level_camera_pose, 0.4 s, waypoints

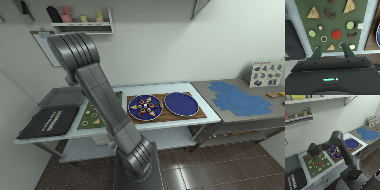R -374 541 533, 0 100 -1, 99 0 12, 66. Base. Head -7 42. Camera 718, 0 67 74, 100 0 0
R407635383500600499599500512066 B500500500 E500500

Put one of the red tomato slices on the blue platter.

R413660384500600500599500512066 E501500
